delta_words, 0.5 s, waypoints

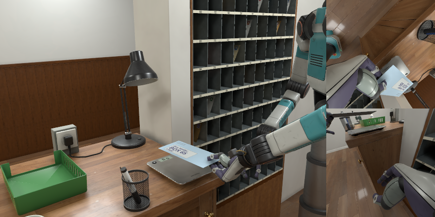R 364 594 1106, 1 73 -68, -98 14 14, 30, tips 15 25 122, 21 70 123, 4 71 122, -12 71 120, -28 72 108. L 145 411 861, -59 0 81, 6 -100 4, 0, tips 16 -36 119, 21 -48 119, 5 -47 123, -13 -50 118, -28 -100 99. Camera 1407, -1 25 97, 100 3 0

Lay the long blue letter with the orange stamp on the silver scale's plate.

R right 0 tipaway 0 open 1t500500500i500500500m500500500r500500500l500500500 L left 14 down 5 near 14 tipnear 2 ccw 1 tipleft 3t500491496i500504499m500505497r501499500l500499500
